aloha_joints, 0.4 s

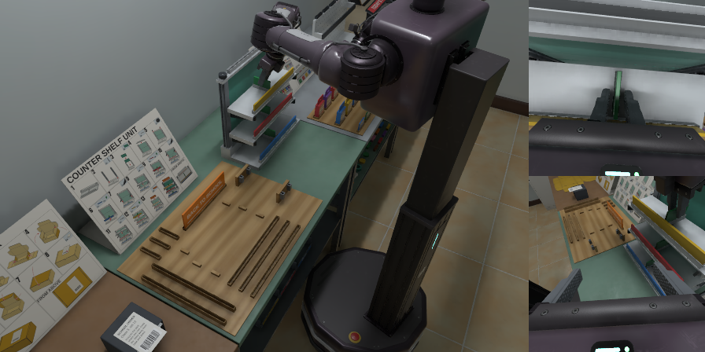R joints 81 82 -108 113 -28 33 45, 417 -186 313, 11 84 -54, 99 -14 0, 110. L joints 90 0 -107 63 -70 -13 167, 612 -11 279, 35 9 -93, 25 -97 0, 22. Torso joints 888. Base. Camera -381 1006 1137, 50 -52 -69, -72 -70 0
[1.579, 0.003, -1.863, 1.091, -1.229, -0.227, 2.922, 0.20, 1.413, 1.431, -1.886, 1.977, -0.488, 0.585, 0.783, 1.00, 0.888, 0.000, 0.000, 0.000]

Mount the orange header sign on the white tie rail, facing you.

[1.657, 0.068, -1.835, 1.236, -1.291, -0.203, 2.966, 0.20, 1.415, 1.431, -1.885, 1.979, -0.490, 0.584, 0.786, 1.00, 0.887, 0.000, 0.000, 0.000]
